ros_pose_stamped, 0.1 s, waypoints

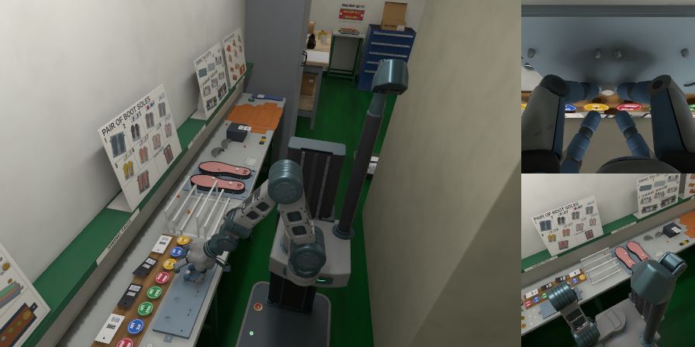R 256 -395 893, 1 -63 -78, 72 -54 44, 39, tips 0 -30 156, 29 0 156, 0 28 157, -28 0 157. Base. Camera 967 -11 1855, -81 -15 -56, -21 98 5
pose: {position: {x: 0.2561, y: -0.3953, z: 0.8930}, orientation: {x: 0.867, y: 0.369, z: -0.125, w: 0.309}}
gripper: {position: 0.0387}
thumb: {thumb_x: 0.0000, thumb_y: -0.0296, thumb_z: 0.1564}
index: {index_x: 0.0292, index_y: 0.0000, index_z: 0.1564}
middle: {middle_x: 0.0000, middle_y: 0.0281, middle_z: 0.1568}
ring: {ring_x: -0.0279, ring_y: 0.0000, ring_z: 0.1568}
base: {forward: 0.0000, left: 0.0000, turn_left: 0.000}

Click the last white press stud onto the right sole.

pose: {position: {x: 0.2558, y: -0.3937, z: 0.8931}, orientation: {x: 0.882, y: 0.375, z: -0.107, w: 0.265}}
gripper: {position: 0.0328}
thumb: {thumb_x: 0.0000, thumb_y: -0.0284, thumb_z: 0.1561}
index: {index_x: 0.0236, index_y: 0.0000, index_z: 0.1553}
middle: {middle_x: 0.0000, middle_y: 0.0237, middle_z: 0.1551}
ring: {ring_x: -0.0234, ring_y: 0.0000, ring_z: 0.1551}
base: {forward: 0.0005, left: 0.0000, turn_left: 0.000}
